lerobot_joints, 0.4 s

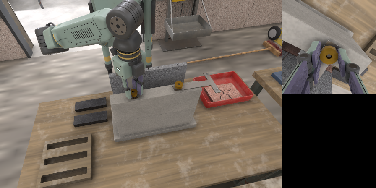R joints 39 109 -63 100 -65 111 -154, 646 117 285, 0 0 -100, 71 -70 0, 27. Torso joints 599. Base. Camera 1032 190 711, -66 -8 -75, -8 100 -4
{"j1.pos": 38.8, "j2.pos": 108.8, "j3.pos": -63.4, "j4.pos": 100.5, "j5.pos": -65.1, "j6.pos": 110.9, "j7.pos": -154.5, "grip.pos": 23, "t1.pos": 598.6, "forward.pos": 0.0, "left.pos": 0.0, "turn_left.pos": 0.0}

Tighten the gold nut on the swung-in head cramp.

{"j1.pos": 39.2, "j2.pos": 109.6, "j3.pos": -64.0, "j4.pos": 100.5, "j5.pos": -64.5, "j6.pos": 110.2, "j7.pos": -149.3, "grip.pos": 0, "t1.pos": 598.7, "forward.pos": 0.0, "left.pos": -0.2, "turn_left.pos": 0.0}
